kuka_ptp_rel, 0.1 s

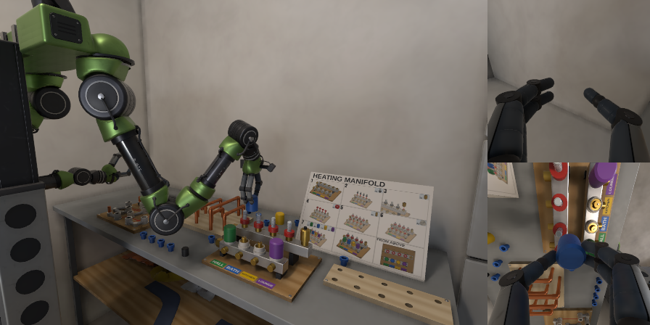R joints 44 16 127 31 -112 149, 417 -483 213, -2 -1 -100, -99 -10 2, 33, tips 0 -24 144, 12 26 146, -12 27 146. L joints 0 -50 142 1 -15 -1, 394 220 285, 88 0 47, 47 0 -88, 44, tips 0 31 145, 12 -30 147, -12 -30 147. Torso joints 645. Base. Camera -307 -941 481, 81 56 -17, 57 -82 0

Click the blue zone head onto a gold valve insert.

R: PTP_REL {A1 1.75, A2 -2.53, A3 0.34, A4 -0.35, A5 1.48, A6 -1.38}
R: GRIP(18.2)
L: GRIP(44.5)
